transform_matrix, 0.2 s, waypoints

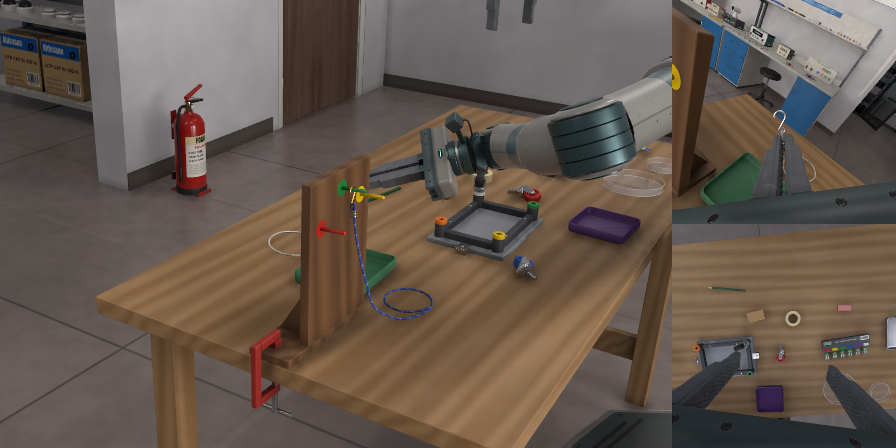R 601 30 409, 0 0 -100, 0 -100 0, 128. L 476 627 201, 77 54 -35, 63 -56 54, 5. Base. Camera -542 1711 764, 65 -65 -40, -70 -72 3
right matrix: 1.000 0.000 -0.003 0.601 0.000 -1.000 -0.001 0.030 -0.003 0.001 -1.000 0.409; gripper: 0.128
left matrix: -0.099 0.631 0.769 0.476 0.635 -0.555 0.537 0.627 0.766 0.541 -0.346 0.201; gripper: 0.005
base: 0.000 0.000 0.000

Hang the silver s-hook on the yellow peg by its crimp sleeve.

right matrix: 1.000 0.000 -0.001 0.602 0.000 -1.000 0.000 0.030 -0.001 0.000 -1.000 0.408
left matrix: -0.111 0.433 0.895 0.362 0.423 -0.794 0.437 0.639 0.899 0.427 -0.095 0.201; gripper: 0.000
